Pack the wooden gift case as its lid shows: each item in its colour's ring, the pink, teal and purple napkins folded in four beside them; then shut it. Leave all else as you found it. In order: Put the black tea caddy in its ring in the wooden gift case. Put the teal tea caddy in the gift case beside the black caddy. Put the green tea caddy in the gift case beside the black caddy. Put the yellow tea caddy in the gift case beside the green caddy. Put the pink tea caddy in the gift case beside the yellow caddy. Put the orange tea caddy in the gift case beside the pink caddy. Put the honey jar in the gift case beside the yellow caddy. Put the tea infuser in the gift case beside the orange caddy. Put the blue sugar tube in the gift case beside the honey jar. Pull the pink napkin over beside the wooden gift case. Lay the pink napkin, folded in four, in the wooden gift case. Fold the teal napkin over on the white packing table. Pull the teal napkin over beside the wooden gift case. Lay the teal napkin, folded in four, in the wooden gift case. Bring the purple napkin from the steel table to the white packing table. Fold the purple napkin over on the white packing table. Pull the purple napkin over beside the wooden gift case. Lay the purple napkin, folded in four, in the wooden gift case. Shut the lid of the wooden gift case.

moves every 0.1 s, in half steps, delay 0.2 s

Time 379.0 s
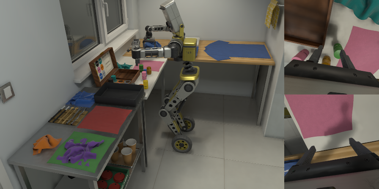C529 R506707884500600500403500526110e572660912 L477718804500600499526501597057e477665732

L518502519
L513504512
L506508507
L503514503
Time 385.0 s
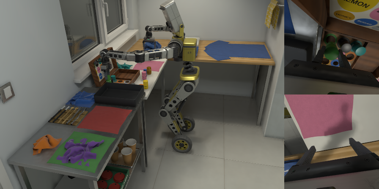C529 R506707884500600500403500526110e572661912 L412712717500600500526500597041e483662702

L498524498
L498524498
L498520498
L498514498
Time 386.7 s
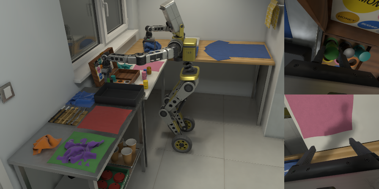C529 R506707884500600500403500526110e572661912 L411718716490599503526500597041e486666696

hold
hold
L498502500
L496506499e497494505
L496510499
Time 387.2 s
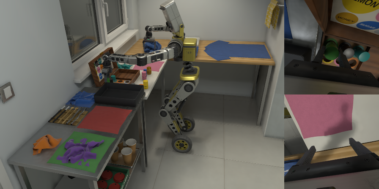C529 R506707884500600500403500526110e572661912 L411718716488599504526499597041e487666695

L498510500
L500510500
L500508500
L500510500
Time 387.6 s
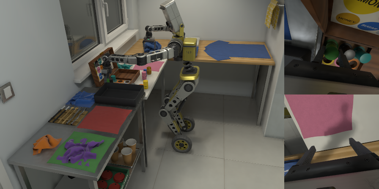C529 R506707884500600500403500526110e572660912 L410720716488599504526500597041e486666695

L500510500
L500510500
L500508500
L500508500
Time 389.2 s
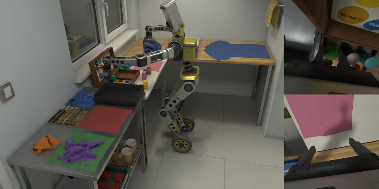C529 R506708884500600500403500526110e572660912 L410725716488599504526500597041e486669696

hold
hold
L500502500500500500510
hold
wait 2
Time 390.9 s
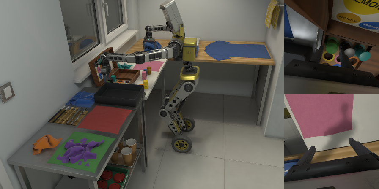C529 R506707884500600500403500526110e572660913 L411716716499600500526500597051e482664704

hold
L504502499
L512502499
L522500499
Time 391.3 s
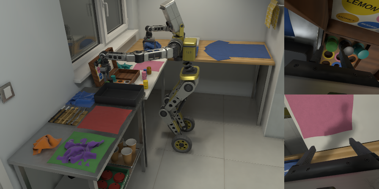C529 R506707884500600500403500526110e572660912 L411715716500600500526500597051e482664704

L531500499
L541500499
L549500502
L558500502
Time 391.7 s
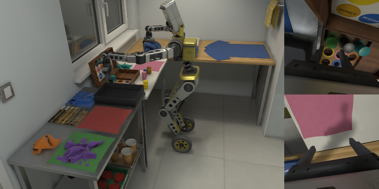C529 R506707884500600500403500526110e572660912 L417715716500600500526500597051e487664695

L564502501e537498445
L569502499e541496446
L574500500500500498503e544498449
L578502501
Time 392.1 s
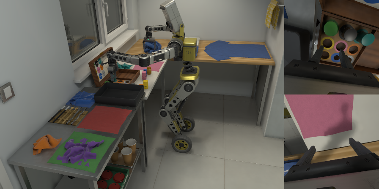C529 R506707884500600500403500526110e572660912 L430715716499600500526500597051e496664682

L580502501
L580502501
L582500501
L582502501
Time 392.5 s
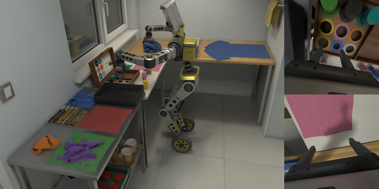C529 R506707884500600500403500526110e572660912 L447716716500600499526501597054e506665672

L580502501
L578502501
L576502500
L572502501
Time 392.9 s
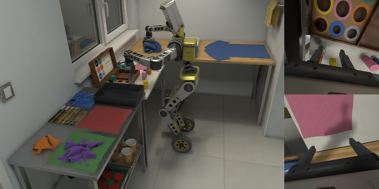C529 R506707884500600500403500526110e572660912 L465716717500600499526501597054e517665665

L566502500
L559504499
L553504501
L545504500
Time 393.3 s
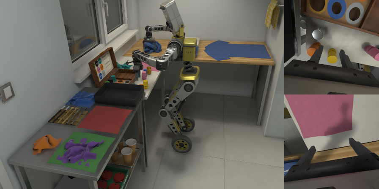C529 R506707884500600500403500526110e572660912 L481716717500600499526501597054e527664661

L535502501
L525502501
L516504501
L510510500
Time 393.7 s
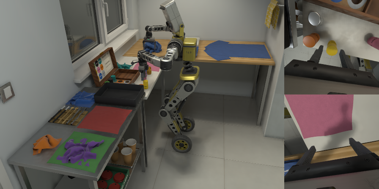C529 R506707884500600500403500526110e572660912 L490717717500600499526501597054e533663659

L504516499
L500526500
L500532500
L502532500
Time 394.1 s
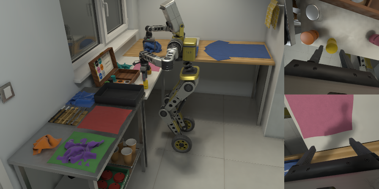C529 R506707884500600500403500526110e572660912 L492720717500600499526500597054e534663659

L502530500
L500524500
L500516500
L500510500
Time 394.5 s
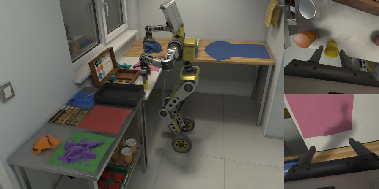C529 R506707884500600500403500526110e572660912 L492727717501600499526500597054e533664659

hold
L500500500
L500498500500500502478
hold
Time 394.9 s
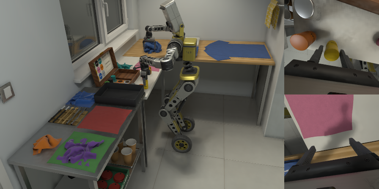C529 R506707884500600500403500526110e572660912 L492729717501600499526500597054e533664659

hold
L500500500
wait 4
L500488500
L500476500
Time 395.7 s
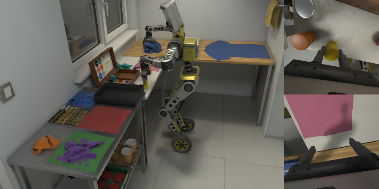C529 R506707884500600500403500526110e572660912 L492729717500600500526500597041e533664659

L500460500
L500446500
L500438500
L500436500
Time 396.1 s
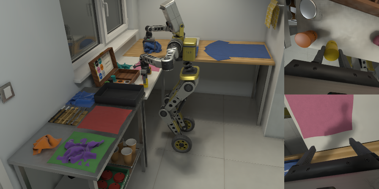C529 R506707884500600500403500526110e572660912 L492722717500600500526500597041e534663659

L500442500
L500452500
L490464500
L477472499
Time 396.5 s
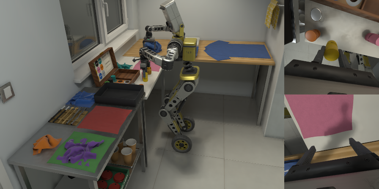C529 R506707884500600500403500526110e572660912 L492708717499600500526500597041e534663659

L467484497
L456494495
L442498496
L429500495500500500500
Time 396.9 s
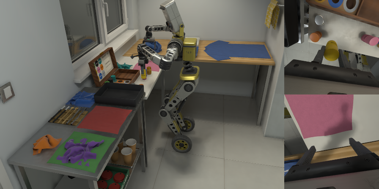C529 R506707884500600500403500526110e572660912 L486703717500600500526500597041e528663661

Re500500498 L419500493e451496521
L408502493e449496528
L400502493e444498533
L398504491e443500537
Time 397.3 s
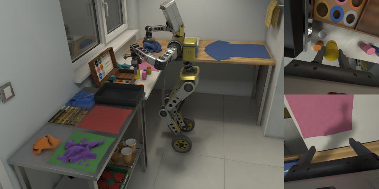C529 R506707884500600500403500526110e572660913 L470703715501600500526500597041e517663665

L398502491e441494541
L400502491
L408502491
L419504493
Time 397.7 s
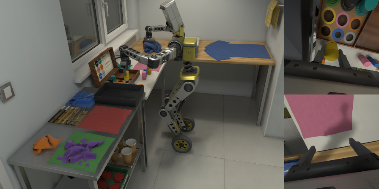C529 R506707884500600500403500526110e572661913 L448704713501600500526500597041e504662674

L431504494
L446504495
L467506497
L484510499
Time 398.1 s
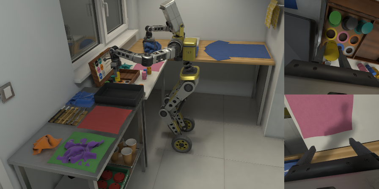C529 R506707884500600500403500526110e572661913 L431705712501600500526500597041e495662683

L492518500
L494524499
L496532499
L498538500
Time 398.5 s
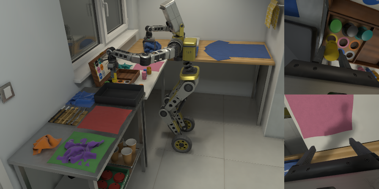C529 R506707884500600500403500526110e572661912 L427708711500600500526500597041e493663685

L498536500
L498532500
L498524500
L500518500
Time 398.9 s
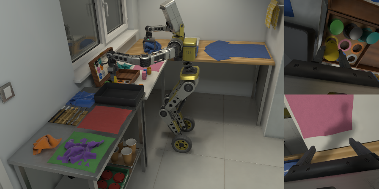C529 R506707884500600500403500526110e572661912 L427716711500600500526500597041e493666685

hold
hold
hold
L500502500
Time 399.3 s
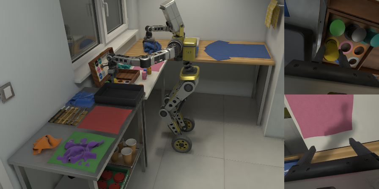C529 R506707884500600500403500526110e572661912 L426719711500600500526500597041e493667685

L500506498
L502510498
L502510500
L500508500
L498508500
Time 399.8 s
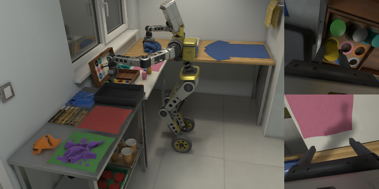C529 R506707884500600500403500526110e572661912 L427720711500600500526500597041e494668685

L500510500
L500510500
L500510500
L500510500
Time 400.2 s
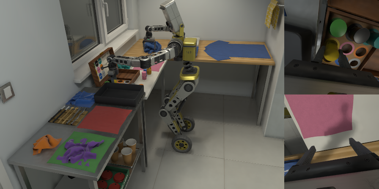C529 R506707884500600500403500526110e572661913 L427723711500600500526500597041e494668685

L500510500
L500508500
L500508500
L500510500
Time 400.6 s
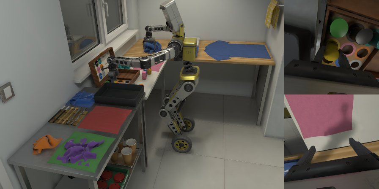C529 R506707884500600500403500526110e572661913 L427725711500600500526500597041e494669685

L500510500
L500510500
L500508500
L500512500
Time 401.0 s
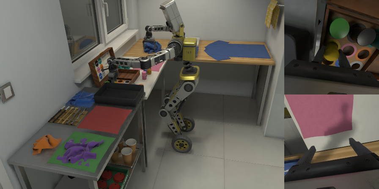C529 R506707884500600500403500526110e572661912 L427727711500600500526500597041e494670685

L500514500
L500500500
hold
hold
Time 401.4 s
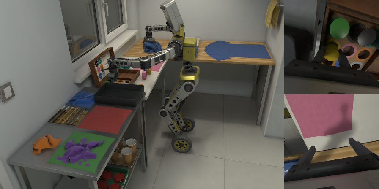C529 R506708884500600500403500526110e572661913 L427727711500600499526501597041e494670685

hold
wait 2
L500502500500500500510
hold
hold
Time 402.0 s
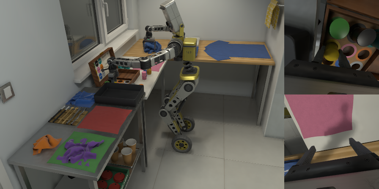C529 R506707884500600500403500526110e572661913 L426727711500600500526500597041e494670685

hold
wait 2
L500496500
L500486500
L500474500
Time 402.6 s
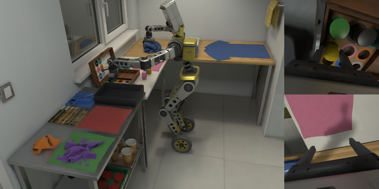C529 R506707884500600500403500526110e572661912 L427727711500600500526500597051e494670685

L500462500
L500460500
L500466500502500498500
L500478500
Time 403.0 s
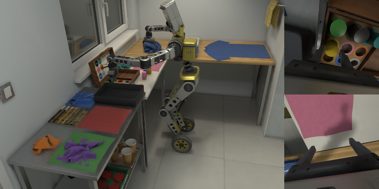C529 R506707884500600500403500526110e572661912 L426719711500600500526500597051e494668685

L500490500
hold
L500500500
hold
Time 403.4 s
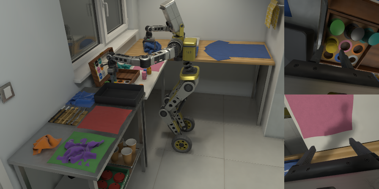C529 R506707884500600500403500526110e572661912 L427716711501600500526499597051e493667685

L502500502
L505500505
L510500508
L518500517
L527500523
L535500527
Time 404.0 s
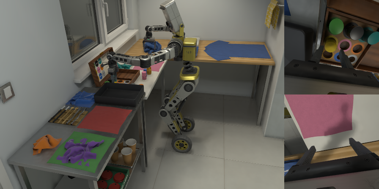C529 R506707884500600500403500526110e572661912 L428716713501600500526500597051e494667684

L540500532
L545500539
L551500544500500500500
L555502547
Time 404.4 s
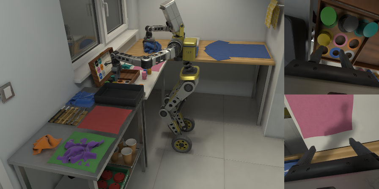C529 R506707884500600500403500526110e572661912 L436716720500600500526500597051e497667681

L558502549500500500503e507494492
L560500552
L563500554
L563500554
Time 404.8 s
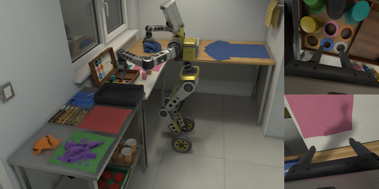C529 R506707884500600500403500526110e572661912 L449717730500600500526500597054e499667679

L563500554
L563500556
L563502554
L560502550
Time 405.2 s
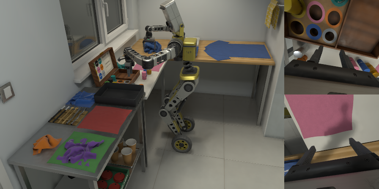C529 R506707884500600500403500526110e572661912 L463716742500600500526500597054e497668680

L558502549
L555500547
L550500542e479496527
L545502537
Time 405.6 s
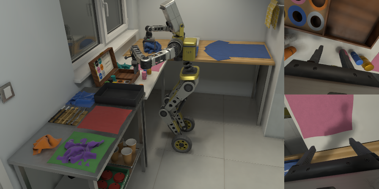C529 R506707884500600500403500526110e572661912 L476717754500600500526500597054e493669685

L538502535
L533502530
L525502523
L518502515
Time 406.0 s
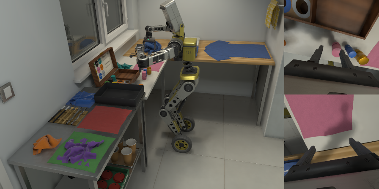C529 R506707884500600500403500526110e572661912 L485717762500600500526500597054e489669691

L510504508
L505510505
L502518502
L502526502
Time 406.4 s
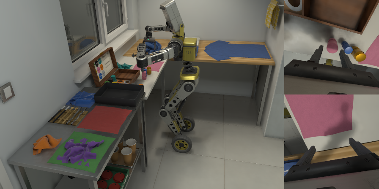C529 R506707884500600500403500526110e572661912 L489718765500600500526500597054e488670693

L500532500
L500534500
L500530500
L500522502
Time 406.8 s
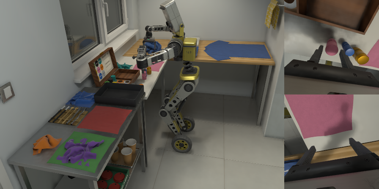C529 R506707884500600500403500526110e572661912 L489724765500600500526500597054e488673693

L500514502
L500506500
hold
L500500500500500500478
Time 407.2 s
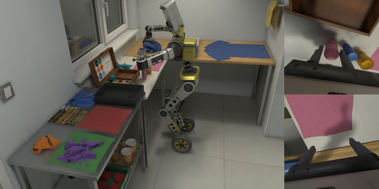C529 R506707884500600500403500526110e572661913 L489728766500600500526500597054e488675693

hold
hold
hold
hold
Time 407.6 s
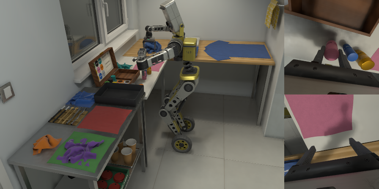C529 R506707884500600500403500526110e572661913 L489728766500600500526500597041e488675693

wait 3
L500488500
L502476500
L500460500
L500446500
L500438500
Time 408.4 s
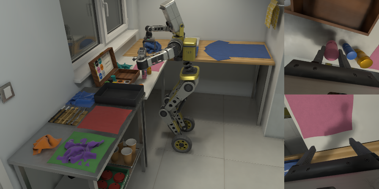C529 R506707884500600500403500526110e572661913 L490725766500600500526500597041e488672693

L500436500e496464499
L500442500
L498452498
L490462494
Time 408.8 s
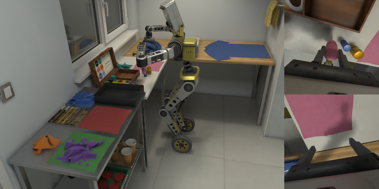C529 R506707884500600500403500526110e572660913 L489711765500600500526500597041e487665694

L483472487
L473484481
L464492477
L455496471
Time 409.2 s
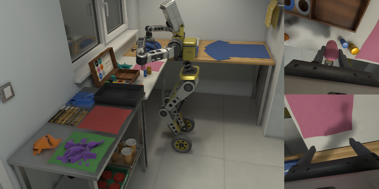C529 R506707884500600500403500526110e572660913 L487704764500600500526500597041e488663692

L445500465
L438502458
L431502454
L424502451
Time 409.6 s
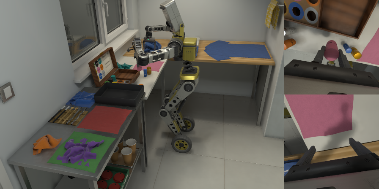C529 R506707884500600500403500526110e572660913 L476703757501600500526500597041e492664687

L421502450
L419500448
L419500448
L424502451
